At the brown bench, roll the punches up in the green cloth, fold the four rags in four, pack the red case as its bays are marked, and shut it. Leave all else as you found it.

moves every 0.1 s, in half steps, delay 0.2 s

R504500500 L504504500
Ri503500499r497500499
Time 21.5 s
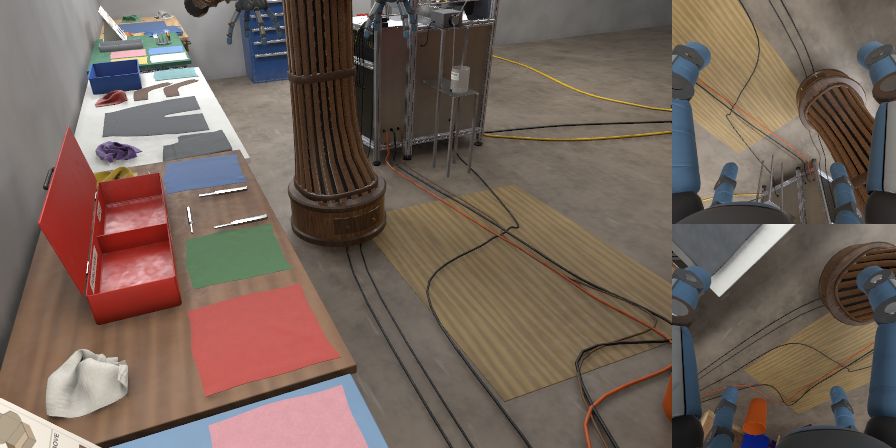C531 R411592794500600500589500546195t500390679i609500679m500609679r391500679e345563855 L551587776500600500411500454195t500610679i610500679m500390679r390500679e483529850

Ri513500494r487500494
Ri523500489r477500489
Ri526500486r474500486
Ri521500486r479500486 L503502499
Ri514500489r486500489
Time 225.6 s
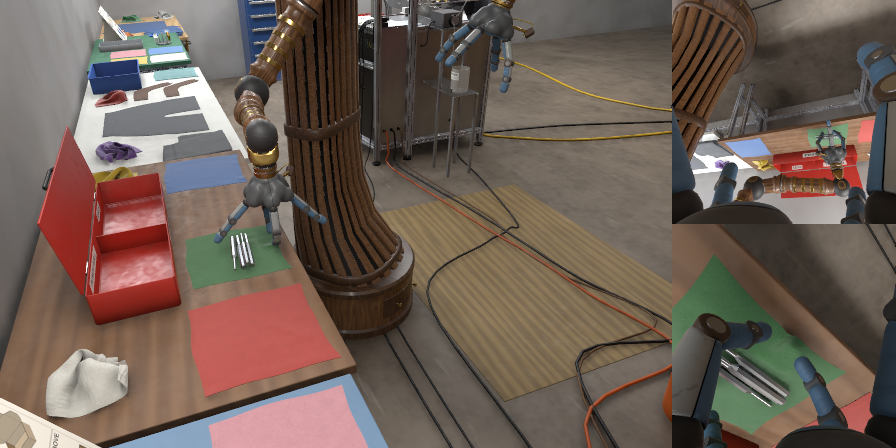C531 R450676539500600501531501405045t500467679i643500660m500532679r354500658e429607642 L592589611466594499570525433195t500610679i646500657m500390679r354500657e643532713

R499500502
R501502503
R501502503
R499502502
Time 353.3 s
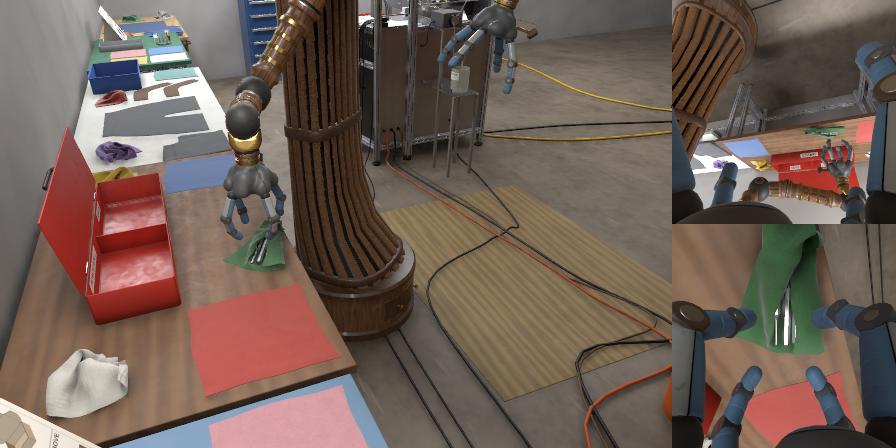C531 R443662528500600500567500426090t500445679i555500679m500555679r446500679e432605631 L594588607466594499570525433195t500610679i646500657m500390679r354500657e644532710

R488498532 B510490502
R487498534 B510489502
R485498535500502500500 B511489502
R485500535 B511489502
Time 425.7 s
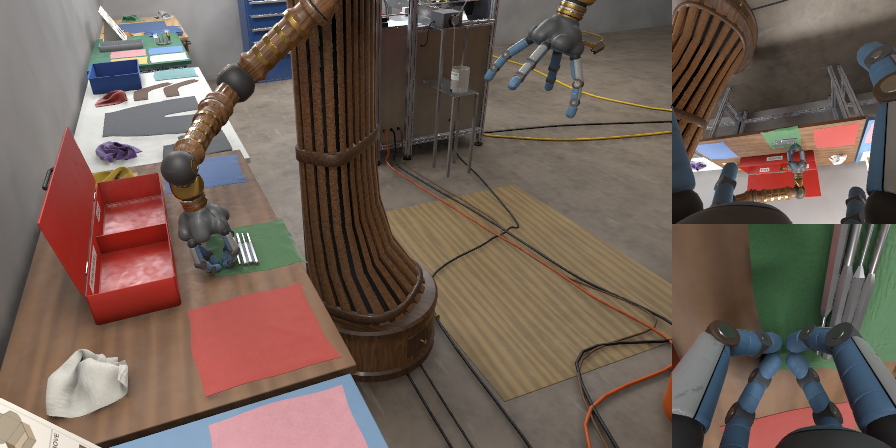C531 R419682515517598506590487458015t500483673i518500674m500518674r482500674e424591611 L615588554466594497573525436195t500610679i646500657m500390679r354500657e660532658

R496504500498500506500t500501500i493500496m500493496r506500497
R496504500499500504500t500502499i492500496m500492496r507500496
R497502501499500504500t500503499i493500496m500492496r507500496
R498502499496500505500t500502500
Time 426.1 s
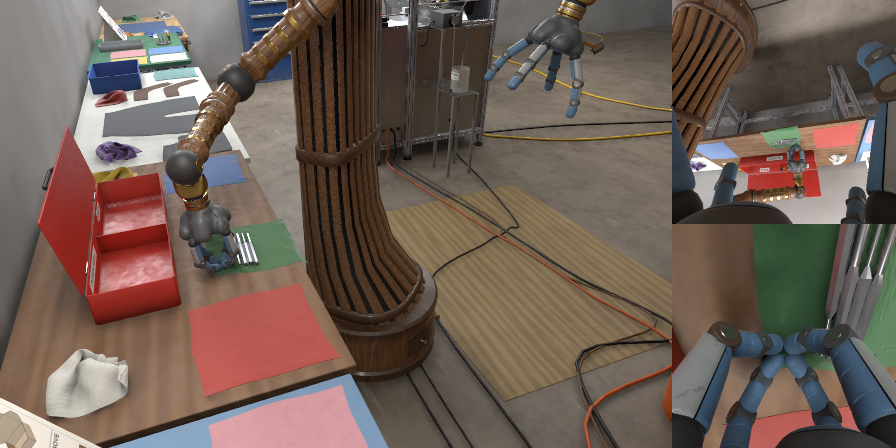C531 R418683515513599505590491458008t500486672i513499672m500513672r487500672e424592612 L615588554466594497573525436195t500610679i646500657m500390679r354500657e660532658

R497502501496500505500i494501497
R497502501498500506500r507498497
R497502501498500506500t500502500
R497502501i493501497
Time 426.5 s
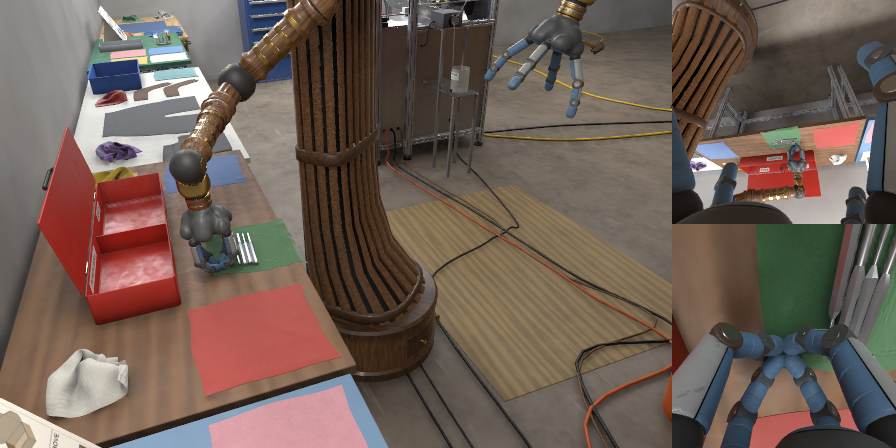C531 R418683514509600503590493458005t500487672i512499672m499512672r488502672e424592614 L615588554466594497573525436195t500610679i646500657m500390679r354500657e660532658

Rm501493497
Rt500502499r508498496
Rt500503499i492501496m502492496
hold
R499498502499500502500
R501492503
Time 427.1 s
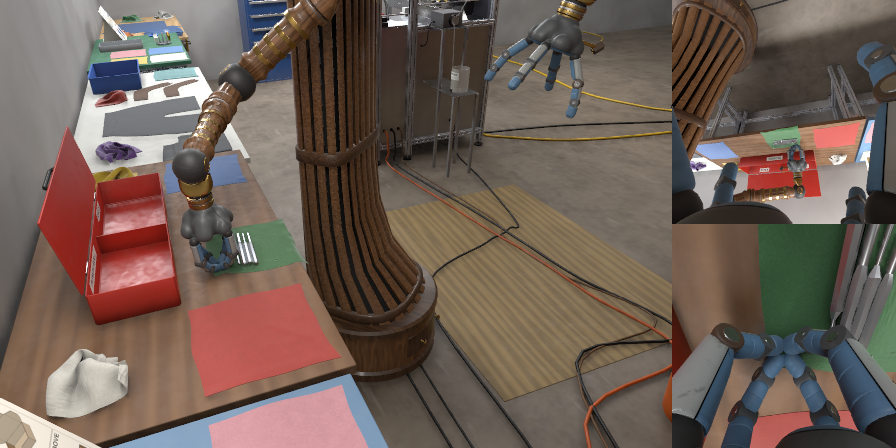C531 R417683514507600502591495458005t500487673i512499673m499512673r488502673e424592614 L615588554466594497573525436195t500610679i646500657m500390679r354500657e660532658

R503484503499500504500m501491495r509498495
R504480506498500506500t500500501i497501499m502497499r503498499
R510478508498500506500t500497503i502502502m502502502r498498502
R514478507498500506500r499499501
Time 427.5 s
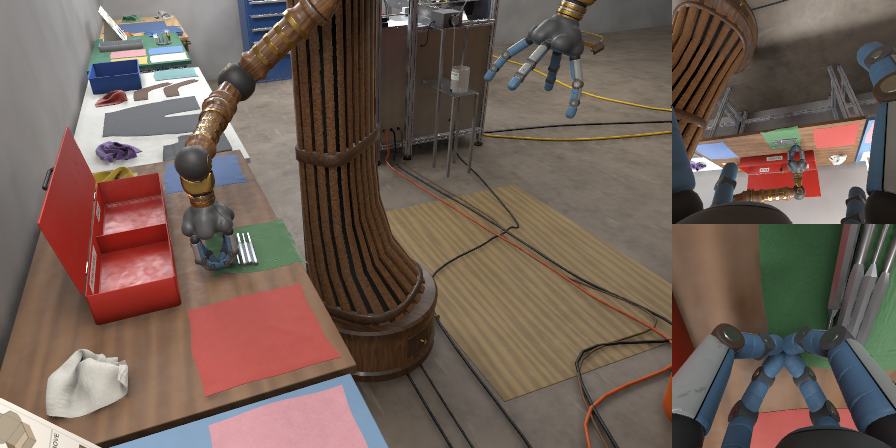C531 R418681514505600502591496458005t500487673i512498673m498512673r488502673e424592615 L615588554466594497573525436195t500610679i646500657m500390679r354500657e660532658

R516480508497500507500t500499500i500501500m501500500r501499500e506506513
R519480507496500509500t500501500i498500500m500498500
R522484508496500509500
R524488511496500511500r501500500
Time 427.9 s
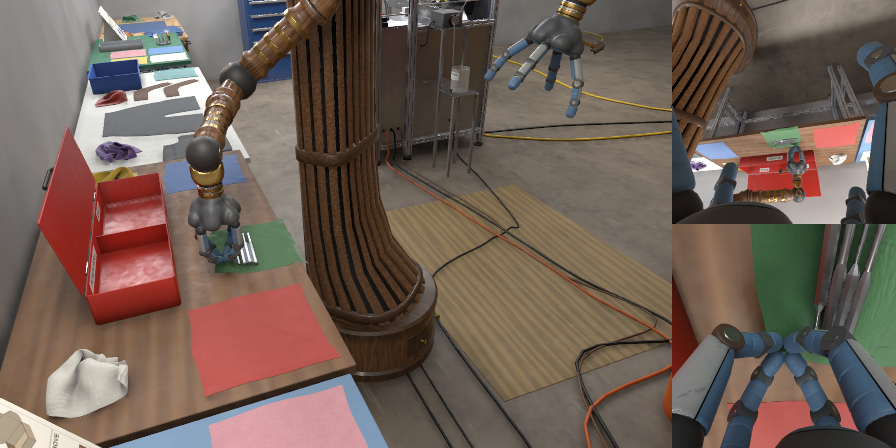C531 R421677515499600500591501458010t500484676i513500675m500514675r487500675e424592619 L615588554466594497573525436195t500610679i646500657m500390679r354500657e660532658

R526490512496500511500t500502500i498501499r502500500
R527490512496500511500m500498499
R521492508496500509500t500502499i497501499m500497499r503500499
Rt500502499
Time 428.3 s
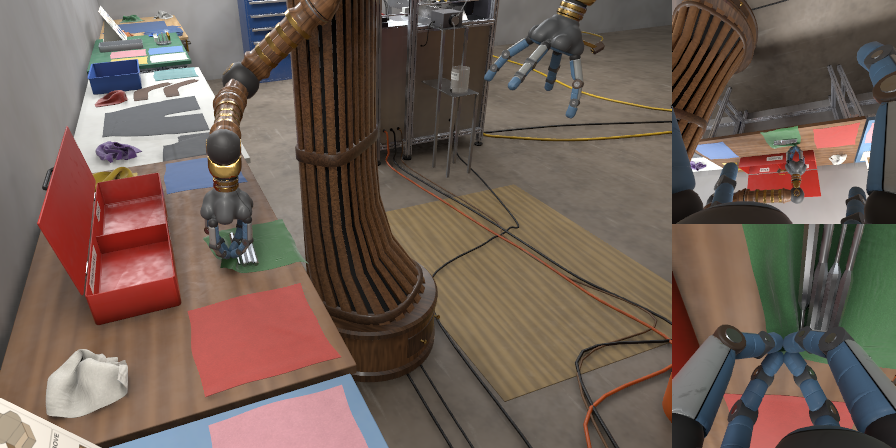C531 R426674517490599496590507458008t500485677i513499675m499513675r487500675e425593623 L615588554466594497573525436195t500610679i646500657m500390679r354500657e660532658

hold
Rr503500499
hold
Rt500503499i498500499
